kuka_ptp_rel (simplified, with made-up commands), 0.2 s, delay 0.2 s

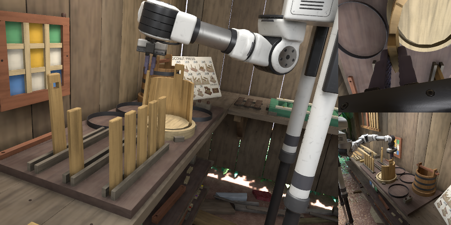R joints -38 99 82 110 82 94 8, 689 -139 261, 6 2 -100, -99 -16 -6, 12. Torso joints 688. Base. Camera 277 889 430, 28 -92 -29, -94 -32 10

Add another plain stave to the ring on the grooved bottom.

PTP_REL {A1 0.15, A2 -0.30, A3 0.50, A4 0.03, A5 0.45, A6 -0.34, A7 -0.09}
GRIP(0.1)
